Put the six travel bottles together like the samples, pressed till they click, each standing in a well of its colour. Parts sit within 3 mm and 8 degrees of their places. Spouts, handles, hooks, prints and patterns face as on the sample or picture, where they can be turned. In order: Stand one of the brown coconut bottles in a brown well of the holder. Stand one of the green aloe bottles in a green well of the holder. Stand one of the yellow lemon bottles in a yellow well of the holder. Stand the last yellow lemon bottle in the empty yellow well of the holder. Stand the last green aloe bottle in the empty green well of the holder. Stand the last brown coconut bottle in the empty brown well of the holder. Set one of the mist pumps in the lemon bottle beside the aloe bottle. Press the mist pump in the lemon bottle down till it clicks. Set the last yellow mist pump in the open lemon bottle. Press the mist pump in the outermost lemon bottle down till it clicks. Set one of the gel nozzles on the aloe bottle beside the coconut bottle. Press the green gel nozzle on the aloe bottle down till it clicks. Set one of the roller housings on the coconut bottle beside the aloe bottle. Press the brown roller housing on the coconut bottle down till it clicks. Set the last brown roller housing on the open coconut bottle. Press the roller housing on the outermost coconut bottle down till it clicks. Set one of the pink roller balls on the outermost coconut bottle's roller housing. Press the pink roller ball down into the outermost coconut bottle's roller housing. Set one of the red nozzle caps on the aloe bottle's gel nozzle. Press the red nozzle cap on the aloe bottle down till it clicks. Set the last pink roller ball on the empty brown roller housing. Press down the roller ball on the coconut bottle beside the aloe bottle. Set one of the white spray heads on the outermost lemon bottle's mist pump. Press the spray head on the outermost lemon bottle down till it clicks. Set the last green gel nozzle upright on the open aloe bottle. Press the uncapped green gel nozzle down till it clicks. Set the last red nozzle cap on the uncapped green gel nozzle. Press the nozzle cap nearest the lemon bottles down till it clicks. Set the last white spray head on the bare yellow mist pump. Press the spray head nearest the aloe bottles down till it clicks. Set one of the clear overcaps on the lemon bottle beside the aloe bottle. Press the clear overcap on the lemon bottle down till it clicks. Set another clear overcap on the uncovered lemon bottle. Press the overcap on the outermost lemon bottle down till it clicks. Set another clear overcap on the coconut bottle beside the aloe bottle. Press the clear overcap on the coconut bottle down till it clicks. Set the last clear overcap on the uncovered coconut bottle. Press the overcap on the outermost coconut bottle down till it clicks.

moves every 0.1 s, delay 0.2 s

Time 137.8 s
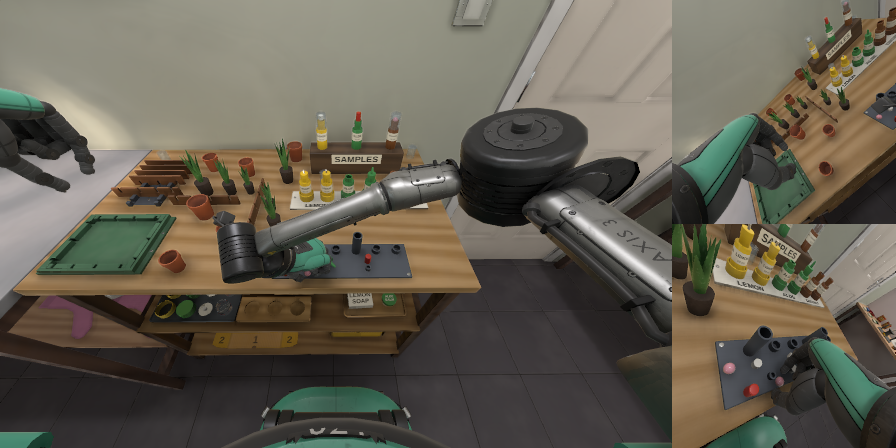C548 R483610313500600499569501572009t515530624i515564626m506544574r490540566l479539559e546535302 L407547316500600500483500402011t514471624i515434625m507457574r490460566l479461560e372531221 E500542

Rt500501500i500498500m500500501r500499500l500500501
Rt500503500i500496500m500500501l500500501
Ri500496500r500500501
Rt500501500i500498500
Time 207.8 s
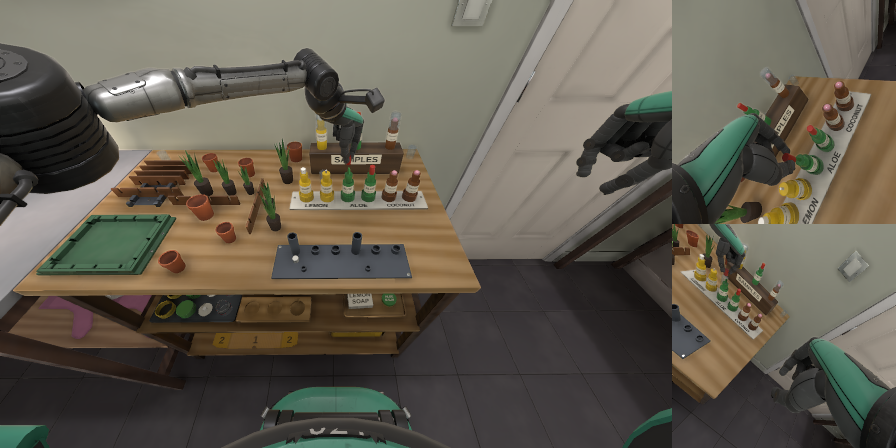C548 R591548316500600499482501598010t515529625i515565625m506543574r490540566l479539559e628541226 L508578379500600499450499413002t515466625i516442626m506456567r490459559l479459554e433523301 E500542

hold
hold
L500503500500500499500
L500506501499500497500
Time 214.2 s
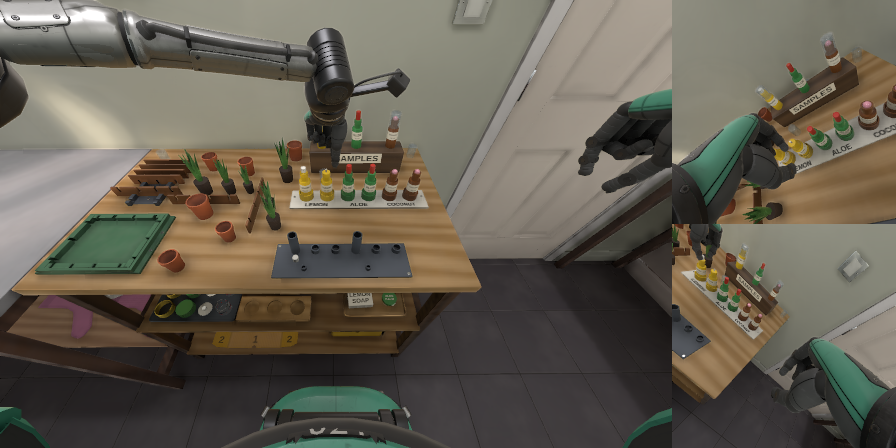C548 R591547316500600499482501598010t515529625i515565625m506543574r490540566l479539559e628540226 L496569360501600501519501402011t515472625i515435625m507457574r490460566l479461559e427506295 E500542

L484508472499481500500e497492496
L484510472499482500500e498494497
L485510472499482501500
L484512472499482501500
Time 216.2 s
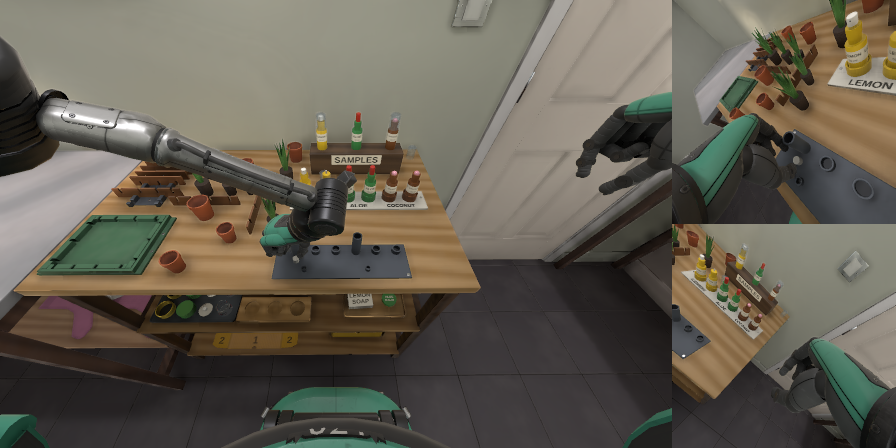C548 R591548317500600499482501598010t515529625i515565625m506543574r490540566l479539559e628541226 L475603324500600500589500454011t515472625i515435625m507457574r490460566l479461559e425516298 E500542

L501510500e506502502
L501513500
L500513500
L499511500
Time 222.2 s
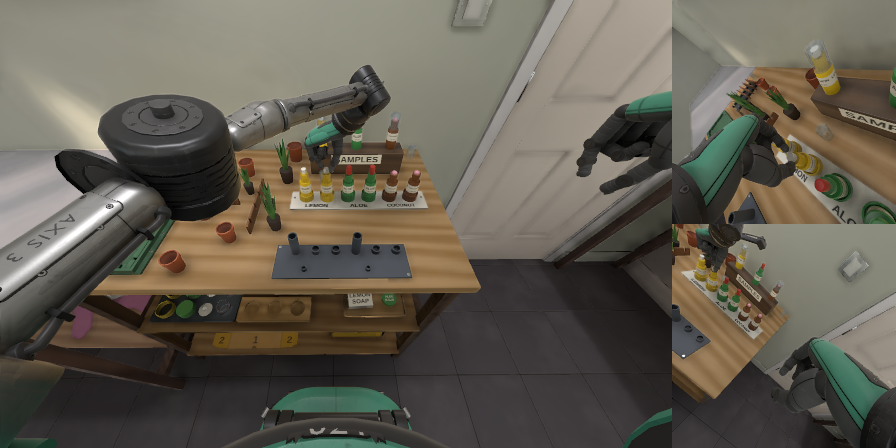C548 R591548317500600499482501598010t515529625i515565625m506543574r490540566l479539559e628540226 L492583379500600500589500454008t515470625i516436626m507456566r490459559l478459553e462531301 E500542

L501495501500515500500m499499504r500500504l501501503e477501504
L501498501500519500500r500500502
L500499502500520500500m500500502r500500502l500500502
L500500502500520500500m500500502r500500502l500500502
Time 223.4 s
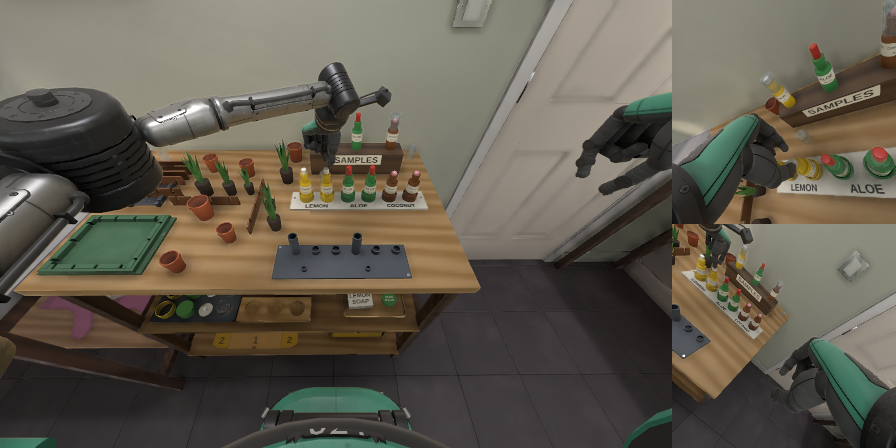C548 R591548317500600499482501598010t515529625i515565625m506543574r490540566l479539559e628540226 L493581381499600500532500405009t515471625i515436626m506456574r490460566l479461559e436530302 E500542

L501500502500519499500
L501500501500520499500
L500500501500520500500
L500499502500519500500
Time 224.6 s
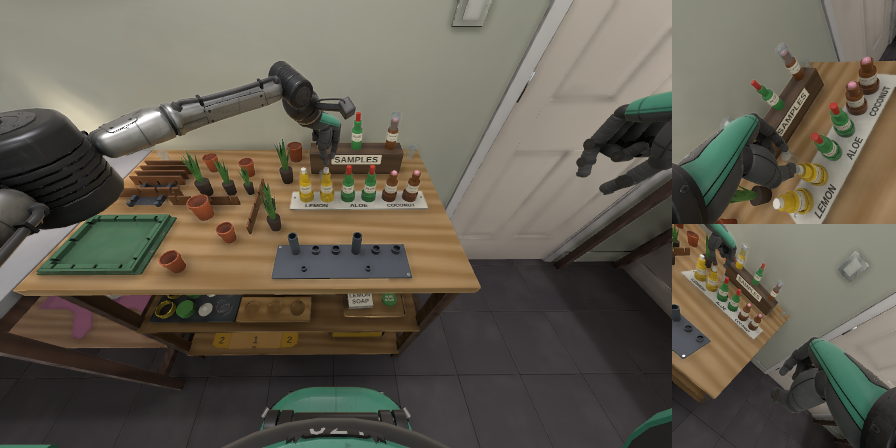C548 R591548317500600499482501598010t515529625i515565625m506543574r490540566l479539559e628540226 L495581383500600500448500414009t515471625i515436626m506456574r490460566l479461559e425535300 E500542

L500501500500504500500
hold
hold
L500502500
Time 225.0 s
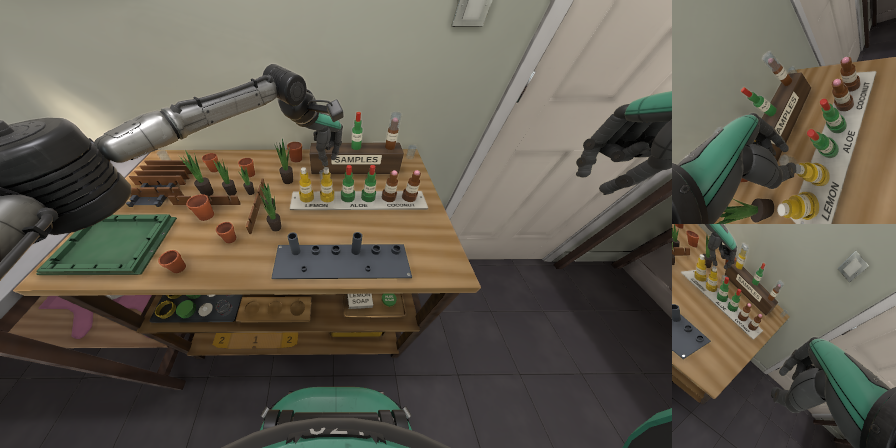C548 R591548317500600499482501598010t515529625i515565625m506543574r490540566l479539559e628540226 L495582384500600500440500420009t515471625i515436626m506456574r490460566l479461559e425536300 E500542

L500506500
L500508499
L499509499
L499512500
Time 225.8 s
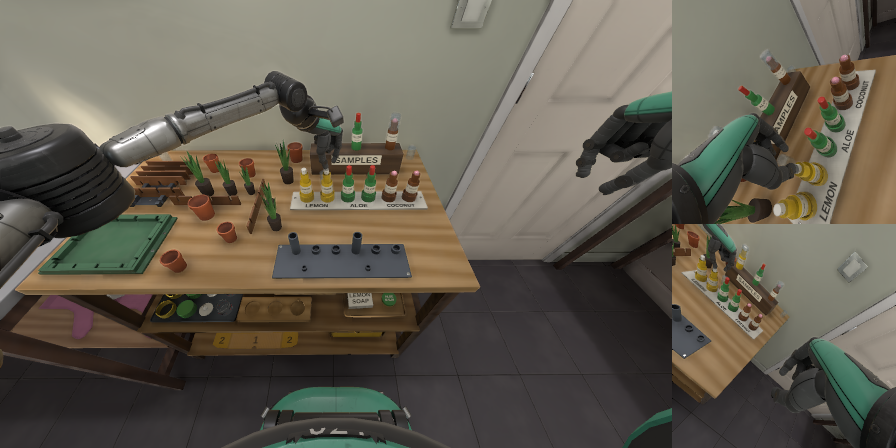C548 R591548317500600500482500598010t515529625i515565625m506543574r490540566l479539559e628541227 L495584384500600501440501420010t514471624i515436626m506456574r490460566l479461559e426538302 E500542

L499522502
Lt502500501
hold
hold
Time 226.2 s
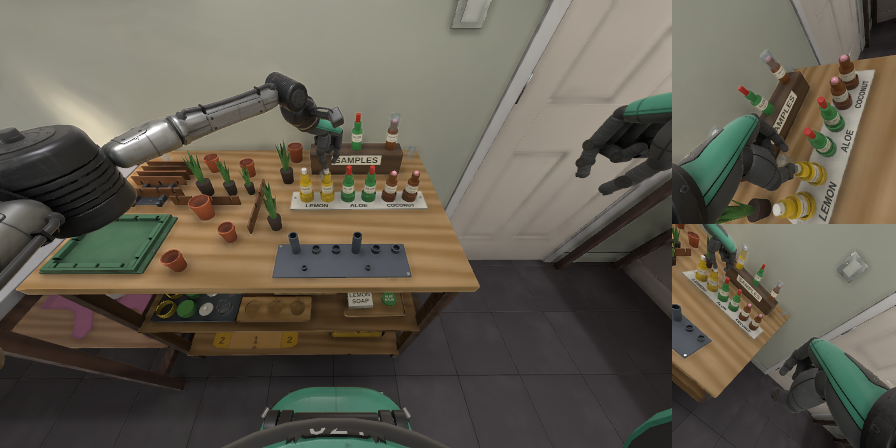C548 R591548317500600500482500598010t515529625i515565625m506543574r490540566l479539559e628541227 L495584384500600501440501420009t514471623i515436626m506456574r490460566l479461559e426538302 E500542

L499514502t503500502
L499507502e497498499
L499501503t503501502
L500496501t503501501
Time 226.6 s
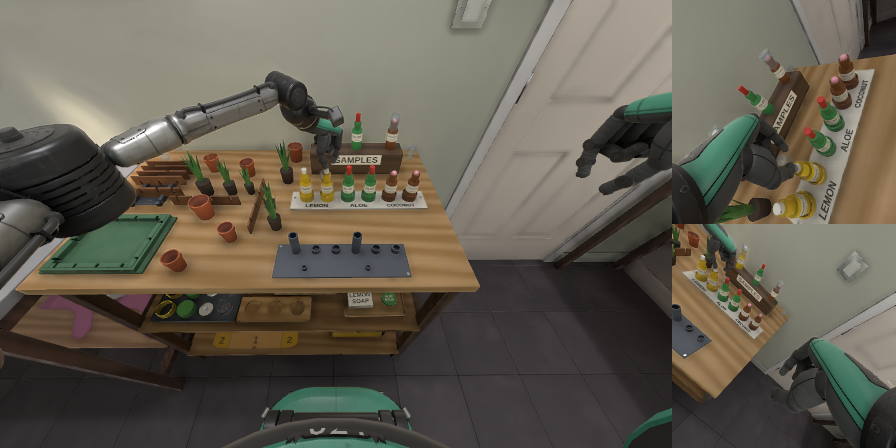C548 R591548317500600500482500598010t515529625i515565625m506543574r490540566l479539559e628541227 L495584384500600500440500420009t514470625i515436626m506456574r490460566l479461559e426537301 E500542

L500495500
Lt500500499
Lt498500499
Lt498500499
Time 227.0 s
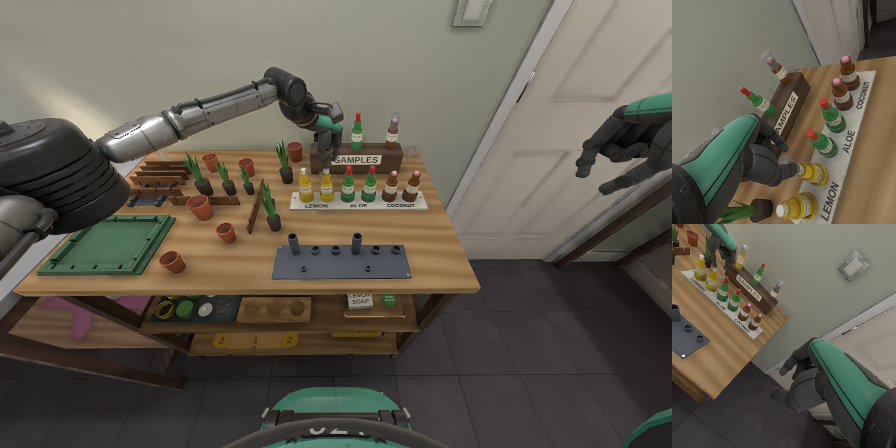C548 R591548317500600499482501598010t515529625i515565625m506543574r490540566l479539559e628541226 L495583384500600500440500420010t517471625i515436626m506456574r490460566l479461559e425536300 E500542

hold
hold
L498499508503503504500t500504500i500495500
L495499517506507508500t500510500i500490500
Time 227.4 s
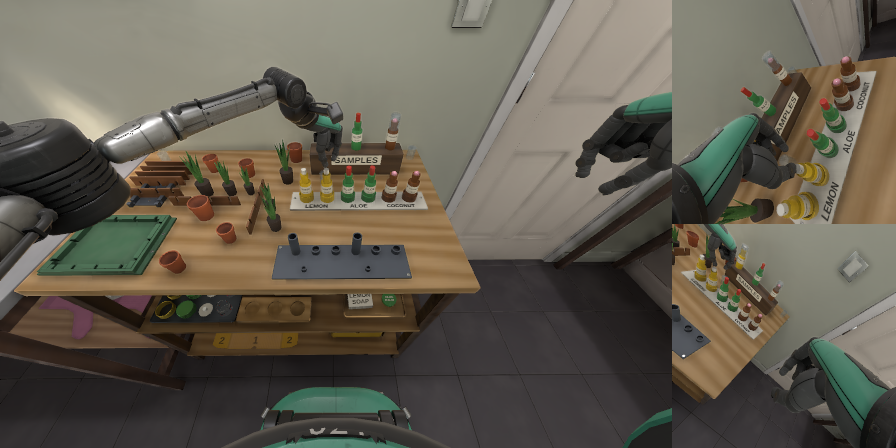C548 R591548317500600499482501598010t515529625i515565625m506543574r490540566l479539559e628541226 L495583384500600501440501420010t515471624i515436626m506456574r490460566l479461559e425536300 E500542

L493509524507508509500t500510500i500489500
L492521527508508509500t500507500
L494528524509508508500
L496528517509508508500
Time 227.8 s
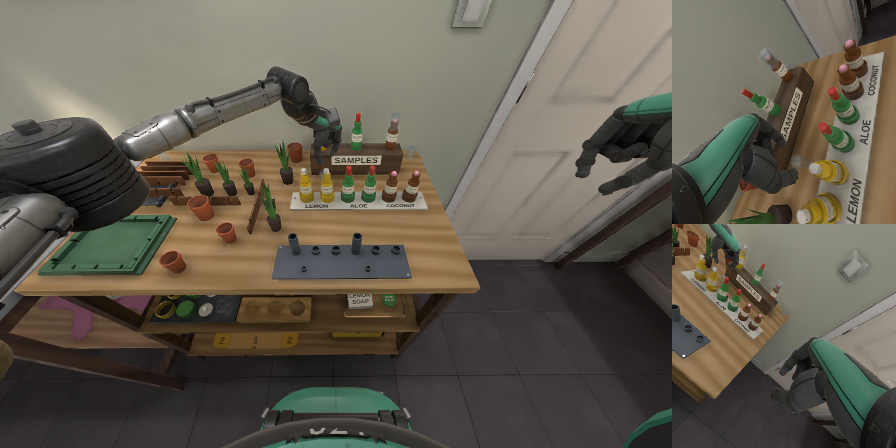C548 R591548317500600499482501598010t515529625i515565625m506543574r490540566l479539559e628541226 L491588395487598512431500428026t515481625i515424626m506456574r490460566l479461559e433537302 E500542

L497524509509508508500
L499518503509507507500
L500510500506504505500
hold
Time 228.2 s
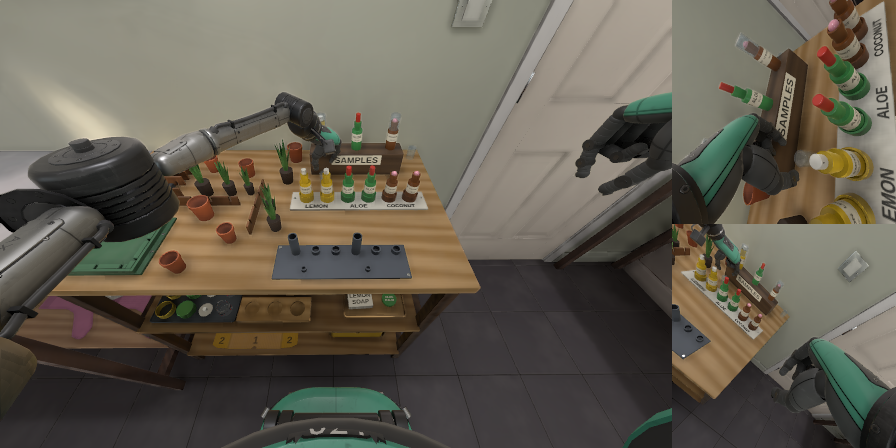C548 R591548317500600499482501598010t515529625i515565625m506543574r490540566l479539559e628541226 L490597399479595525424500435027t515482625i515424626m506456574r490460566l479461559e436542302 E500542

L500500500
hold
L500500500
L500505500
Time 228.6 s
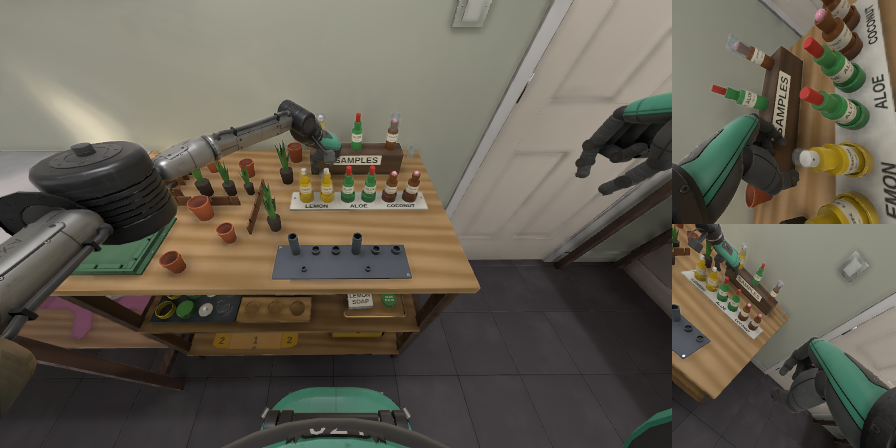C548 R591548317500600499482501598010t515529625i515565625m506543574r490540566l479539559e628541226 L490598399478594527423500436027t515482625i515424626m506456574r490460566l479461559e436543302 E500542

L500511500
L500514500
L500514500
L500511500
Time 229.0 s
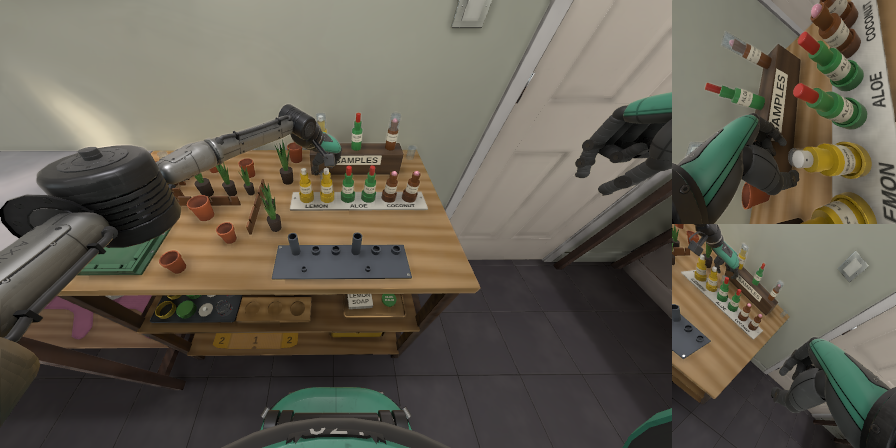C548 R591548317500600499482501598010t515529625i515565625m506543574r490540566l479539559e628541226 L490601399478594526423500436027t515482625i515424626m506456574r490460566l479461559e437544302 E500542

L500508499
L500504500
hold
hold
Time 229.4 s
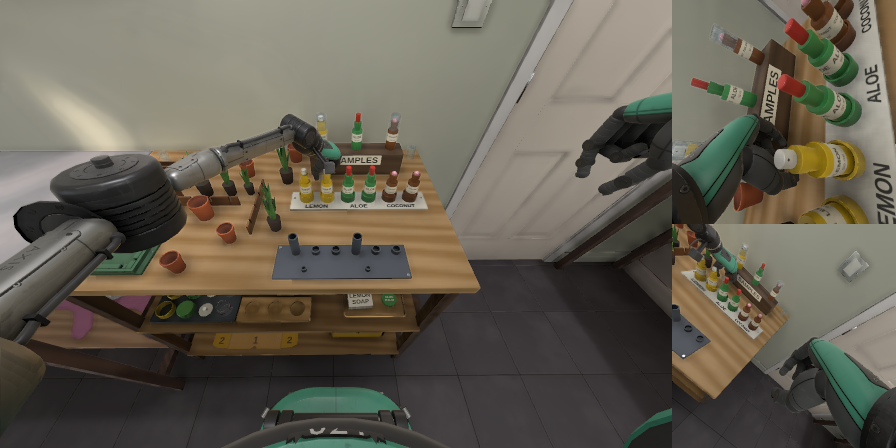C548 R591548317500600499482501598010t515529625i515565625m506543574r490540566l479539559e628541226 L490605399478594526423500436027t515482625i515424626m506456574r490460566l479461559e438546302 E500542

hold
Lt500493500i500507500
Lt500488500i500512500
Lt500495499i500505499m500500499
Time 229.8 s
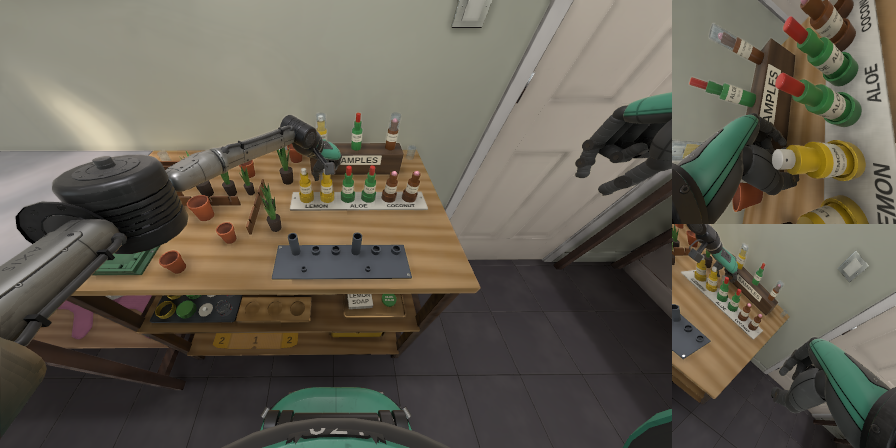C548 R591548317500600499482501598010t515529625i515565625m506543574r490540566l479539559e628541226 L490605399478594526423500436021t515478625i515428626m506456574r490460566l479461559e438546302 E500542

Lt500499500i500503500m499500500
Lt500498499i500505499
Lt501492498i501510498m500500498r500500498l500499498
L500492499500499500500m501500497r500500497l501500497e497493501
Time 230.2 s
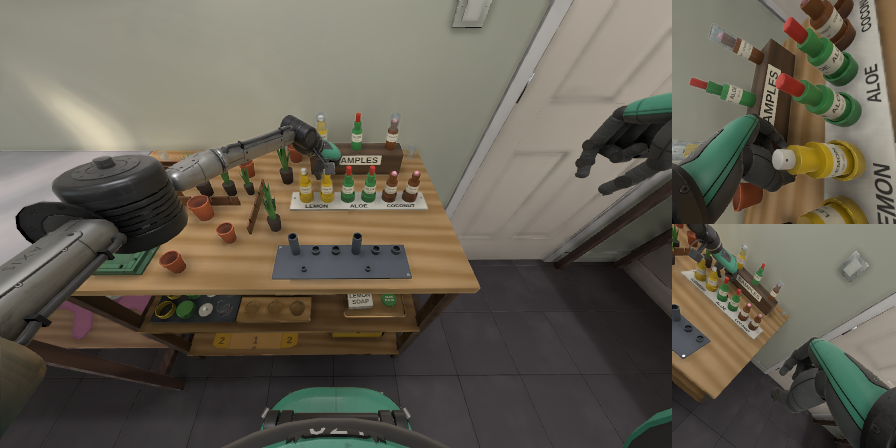C548 R591548317500600499482501598010t515529625i515565625m506543574r490540566l479539559e628541226 L490605399478594526423500436015t515475624i515433626m506456574r490460566l479461559e438546302 E500542

L500479499500496500500m501500497l501500497e494486502
L500466497500493500500t500493499m500500497r500500497l500500498e491480502
L501456493500491500500m500500497r500500497l500500498e489476501
L502451487500490500500m500500497l500500498e487473500
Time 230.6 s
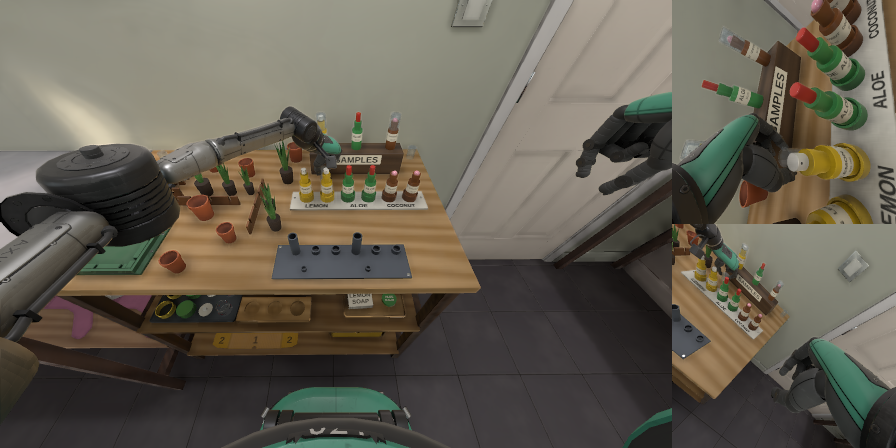C548 R591548316500600499482501598010t515529625i515565625m506543574r490540566l479539559e628540226 L490597398477594525427500432014t515474624i515434625m507456571r491460562l479461556e436541302 E500542

L503453479500489500500m500500497r500500497l500499498e484473498
L504461472500489500500e483477497
L505470468499489500500m500500497r499499498l500499499e484480495
L504483470499490500500e490485497
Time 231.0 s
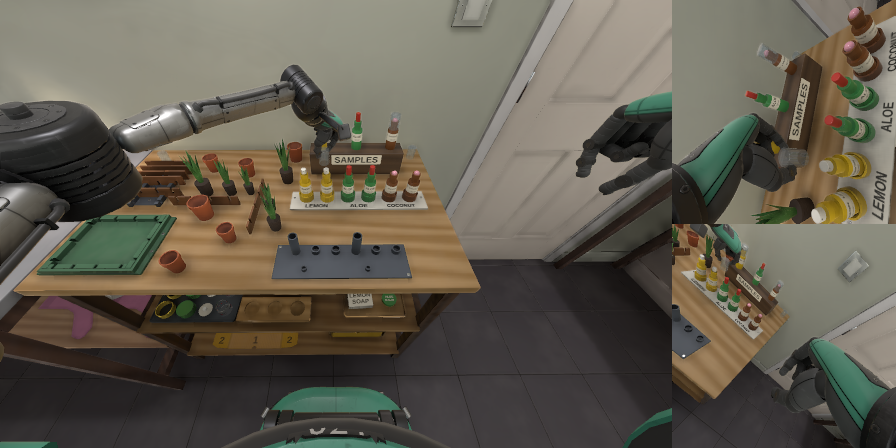C548 R591548317500600499482501598010t515529625i515565625m506543574r490540566l479539559e628540226 L491576388473594522440501420014t515474624i515434625m507456567r491460559l479460553e429530301 E500542

L503496477499490501500
L503503486499492501500m500499499r500499499l500499499
L502503494
L500501499500499500500
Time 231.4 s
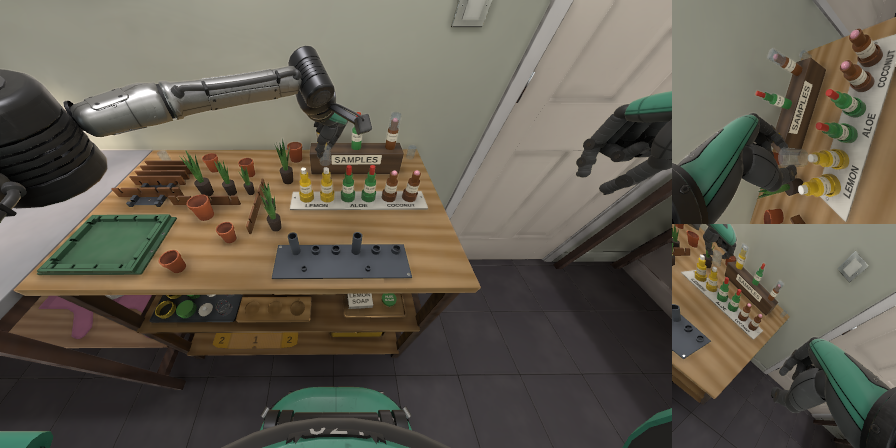C548 R591548317500600499482501598010t515529625i515565625m506543574r490540566l479539559e628540226 L493574380470594518450501413014t515474624i515434625m507456564r490459558l478459553e426526300 E500542

hold
hold
L500503500498500499500
L501507500497499498500
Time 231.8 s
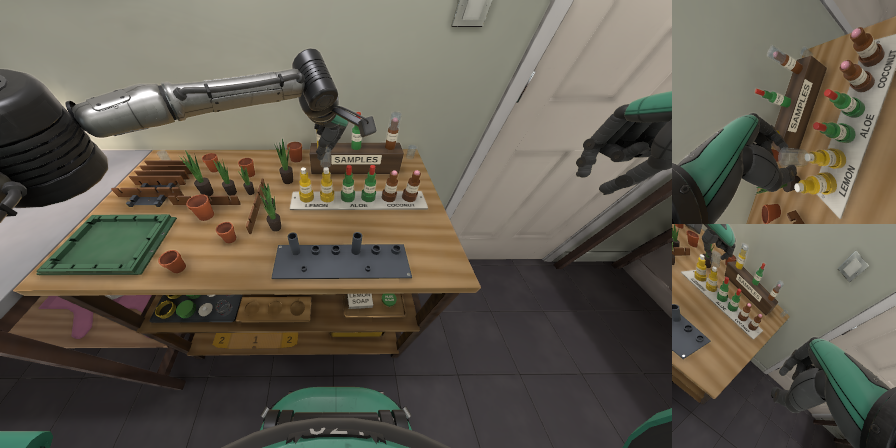C548 R591548317500600499482501598010t515529625i515565625m506543574r490540566l479539559e628540226 L493574379470594518451501413014t515474624i515434625m507455564r490459557l478458552e426526300 E500542

L500512500
L500515500
L500517499
L500516499
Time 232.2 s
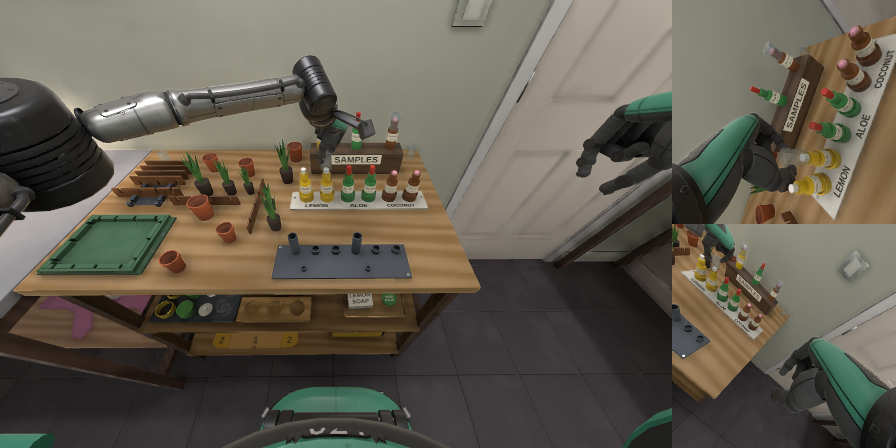C548 R591548317500600499482501598010t515529625i515565625m506543574r490540566l479539559e628540226 L493579379472595515452499413014t515474624i515434625m507455564r490459557l478458552e426528301 E500542

L500514500
L500512500
L500508500
L500505500
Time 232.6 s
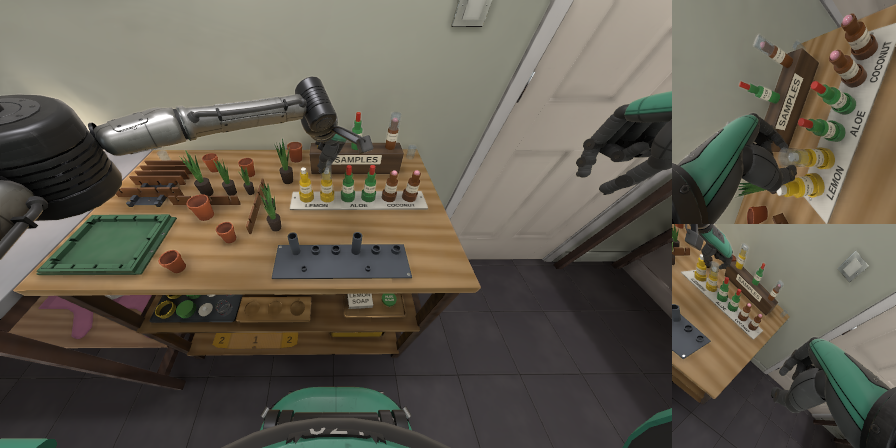C548 R591548317500600499482501598010t515529625i515565625m506543574r490540566l479539559e628540226 L493586379472595515451499413014t515474624i515434625m507455564r490459557l478458552e426532301 E500542

hold
hold
hold
Lt501494499i500506499r500499500
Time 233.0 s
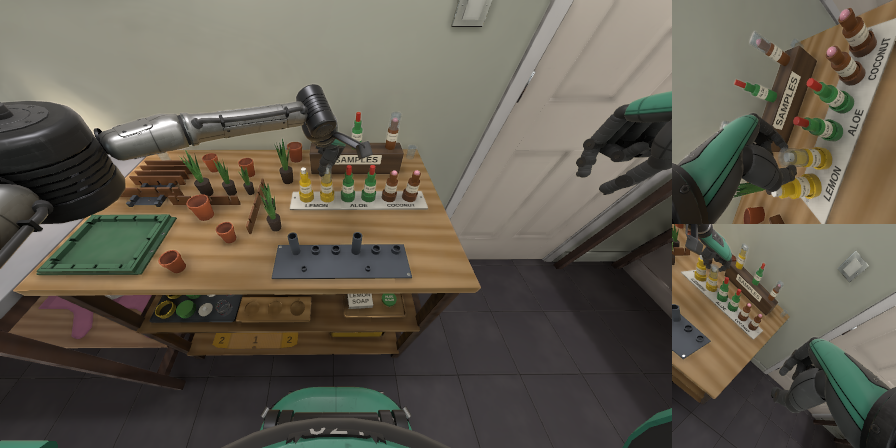C548 R591548317500600499482501598010t515529625i515565625m506543574r490540566l479539559e628540226 L493587380472595515451499413014t515474624i515434625m507455564r490459557l478458552e427532301 E500542

L500499499t500497500i500502500
L500498499t500501500i501500500r500501500
L500497500i501499500r500501500
L500493500t500502500i500498500
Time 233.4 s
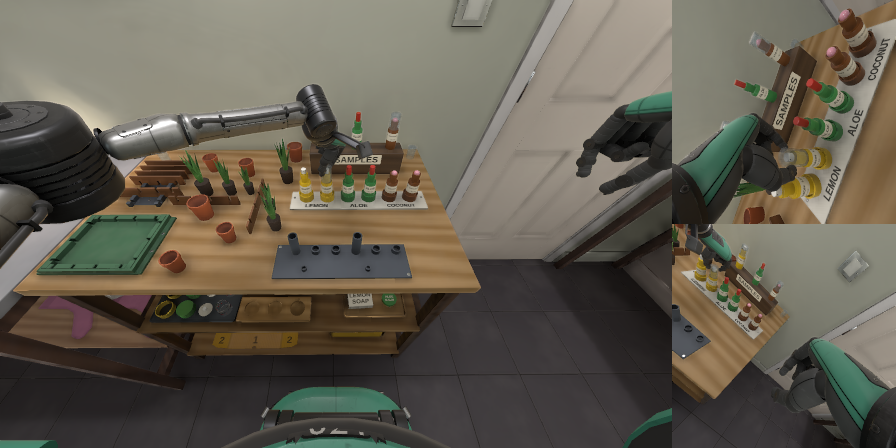C548 R591548317500600499482501598010t515529625i515565625m506543574r490540566l479539559e628540226 L493587379472595515451499413015t515475625i515433626m507455564r490458558l478458552e426532301 E500542

L500489500t500502500i500498500
L500487500t500504500i500496500
L500487500499500499500t500503500m500501504r500500503l501502502
L500486504497500494500m500500506r500501504l500501503
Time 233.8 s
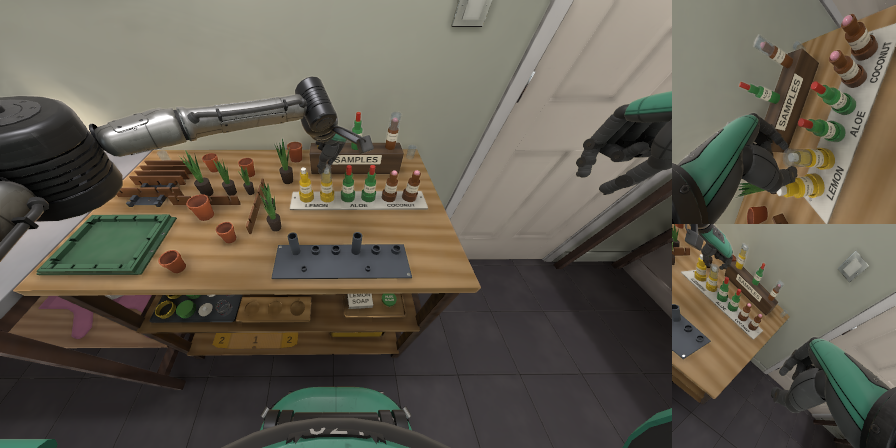C548 R591548317500600499482501598010t515529625i515565625m506543574r490540566l479539559e628540226 L493583379472595515451499413019t514477624i516430626m507455564r490459558l478458552e426531301 E500542

L501487509495500490500i500499500m500500506l500500504e500496500
L501492511494500488500m500500505r500500502l500500503e500501500
L502498511494500487500m500501504r500500502l500500503e500507500
L501506510493500487500r500500502
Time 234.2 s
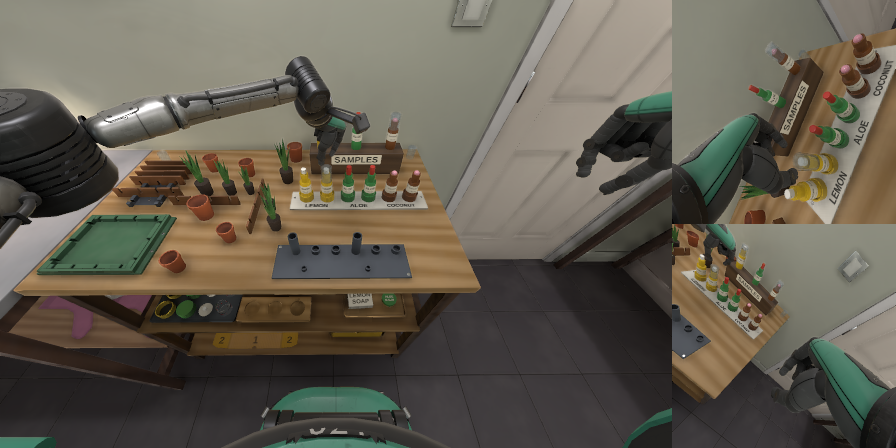C548 R591548317500600499482501598010t515529625i515565625m506543574r490540566l479539559e628540226 L494578382484598509451500413022t514479624i516428626m507456571r490460562l478460556e426530301 E500542

L502509510494500488500r500500502
L501510506496500492500r500500502
L500509502m499500501r500500502l501501501
L500508500r500500502
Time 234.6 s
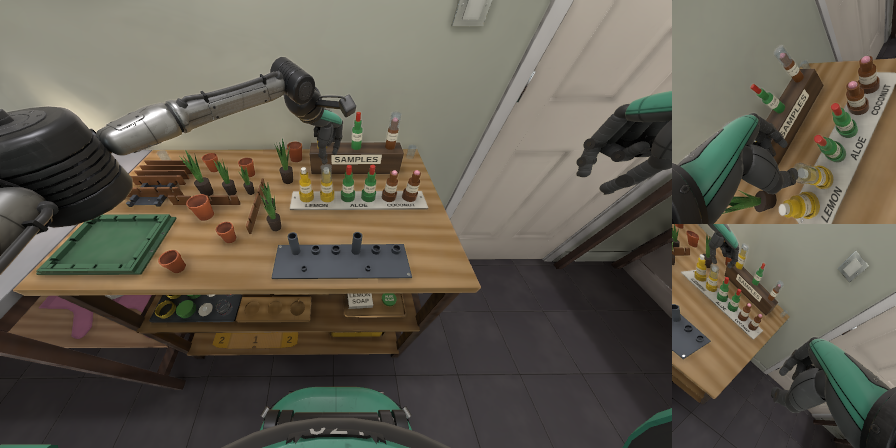C548 R591548316500600499482501598010t515529625i515565625m506543574r490540566l479539559e628540226 L495581385500600500451500413022t514479624i516428626m507457573r490460564l478460558e427535301 E500542

L500509499
L499513499t501500500l500501501
L499518500
L499521501
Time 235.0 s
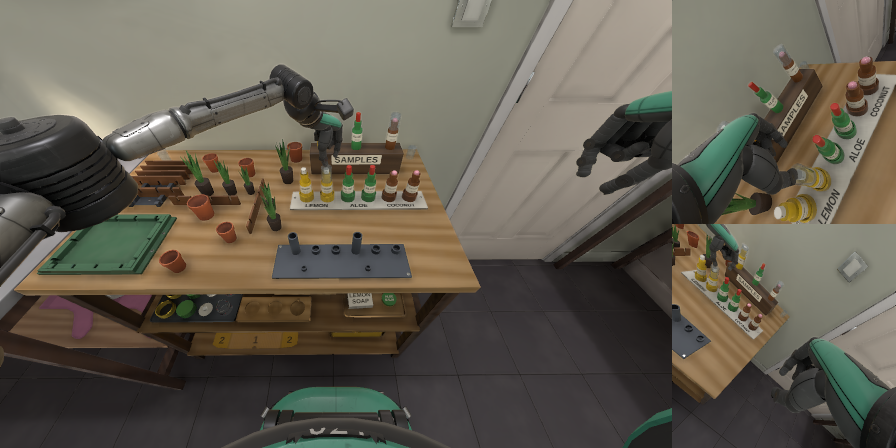C548 R591548317500600500482500598010t515529625i515565625m506543574r490540566l479539559e628541227 L495583386501600500451501413022t514480624i516428626m506457574r490460566l479461559e428536302 E500542

L499523501t502500501
L499523501
hold
L499516501t504501502
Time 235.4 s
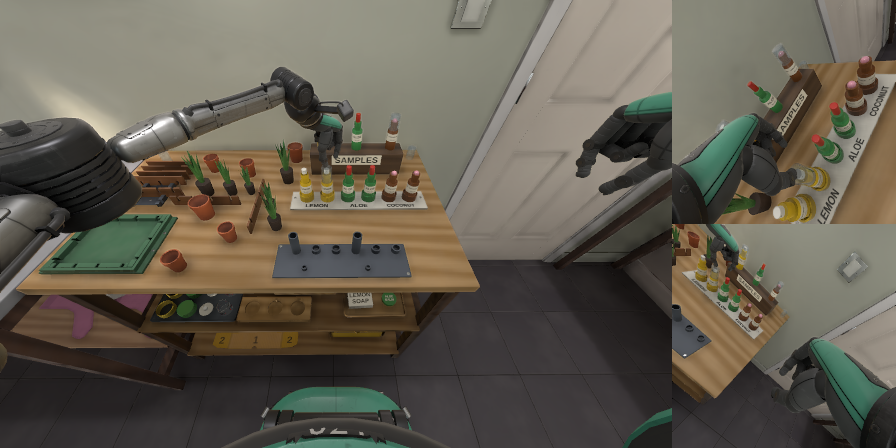C548 R591548317500600500482500598010t515529625i515565625m506543574r490540566l479539559e628541227 L495583387501600500451500413021t513478623i516428626m506457574r490460566l478461560e428536303 E500542

L499509501
L499502502
L499497501t504502501
L500496500
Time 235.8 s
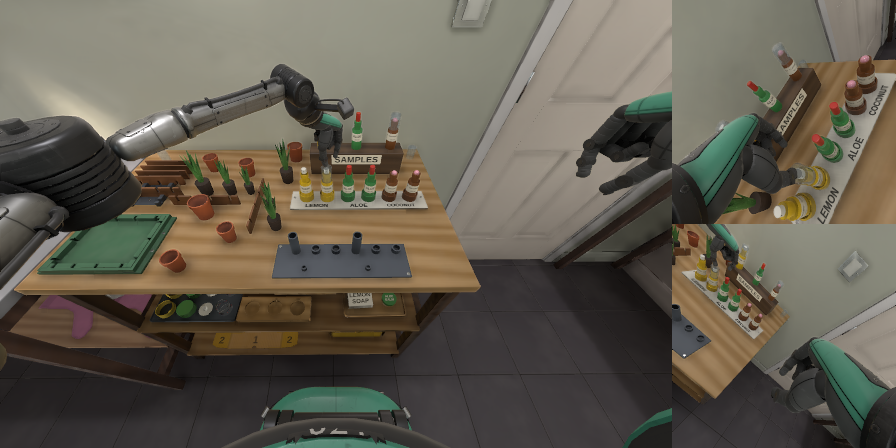C548 R591548316500600499482501598010t515529625i515565625m506543574r490540566l479539559e628540226 L495582386500600499451499413021t515479625i516428626m506457574r490460566l478461560e428536301 E500542

hold
Lt498500500
Lt498500499
L499500500
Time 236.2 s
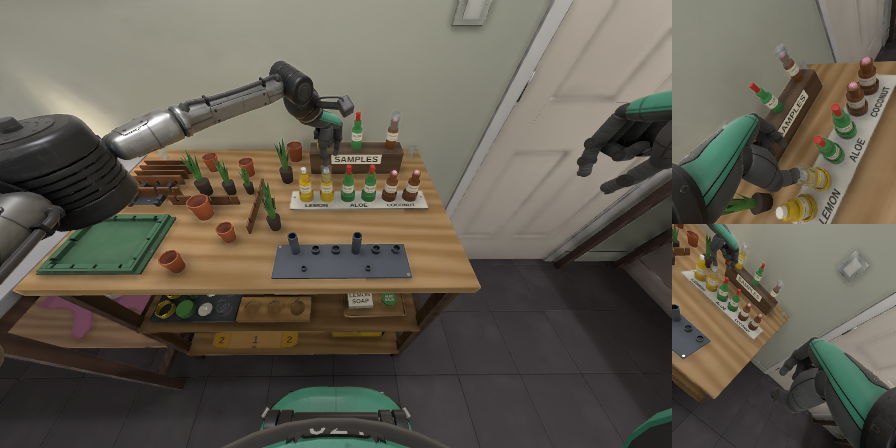C548 R591547316500600500482500598010t515529625i515565625m506543574r490540566l479539559e628540226 L495581386500600500451500413022t517480625i516428626m506457574r490460566l478461560e427535301 E500542

hold
Lt499500500
hold
hold
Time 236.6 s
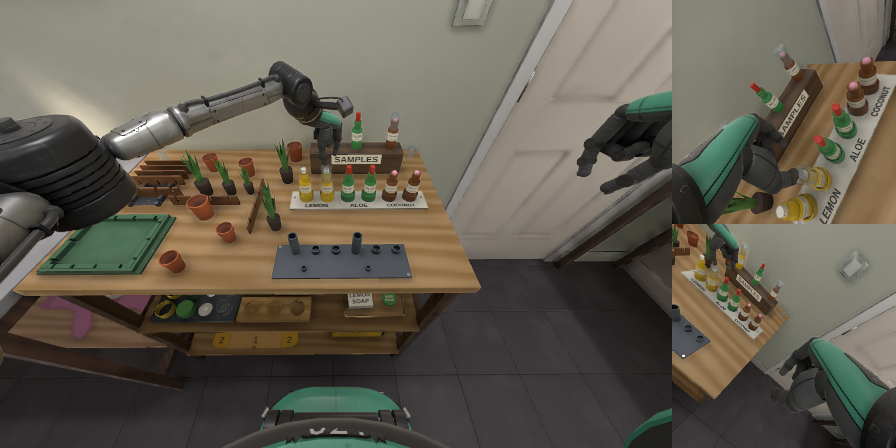C548 R591548316500600499482501598010t515529625i515565625m506543574r490540566l479539559e628540226 L495581386500600500451500413022t515480624i516428626m506457574r490460566l478461560e427535301 E500542

L500494500
L500487500
L500481500e501489500
L500481500e501488500
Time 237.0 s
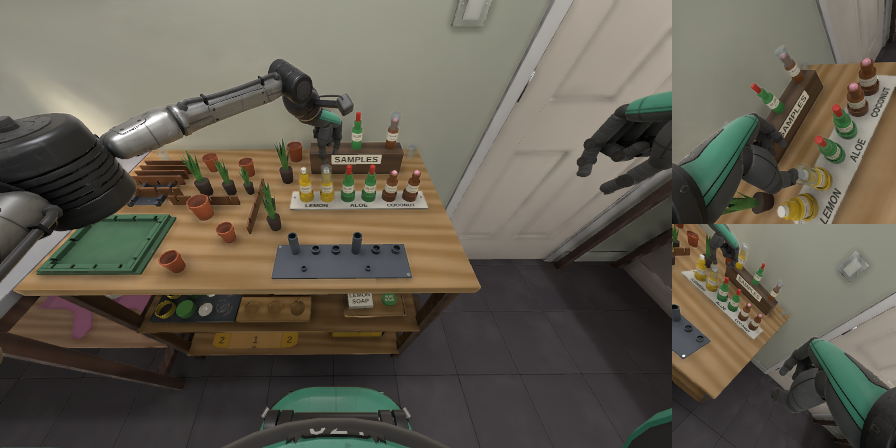C548 R591548316500600499482501598010t515529625i515565625m506543574r490540566l479539559e628540226 L495579386500600500451500413022t515479624i516428626m506457574r490460566l478461560e427534301 E500542

L500487500
hold
hold
hold
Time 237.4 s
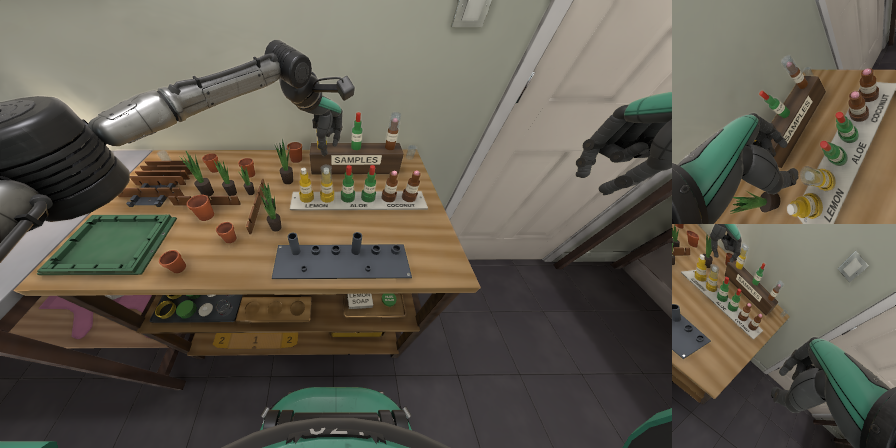C548 R591548317500600499482501598010t515529625i515565625m506543574r490540566l479539559e628540226 L495574386500600500451500413022t515479624i516428626m506457574r490460566l478461560e427531301 E500542

hold
L500500499 B499505495
B499515486
B498526476
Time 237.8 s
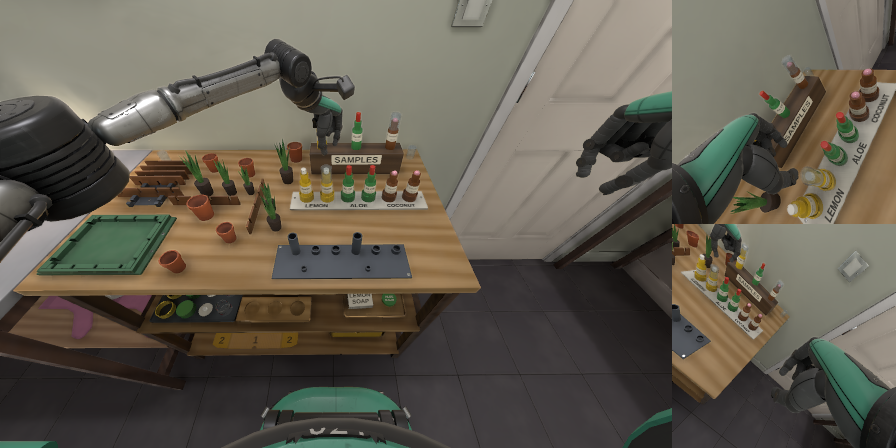C548 R591548317500600499482501598010t515529625i515565625m506543574r490540566l479539559e627540226 L495574386500600500451500413022t515479624i516428626m506457574r490460566l478461560e427531301 E500542

B497535467
B497543459
B497550452
B497555447
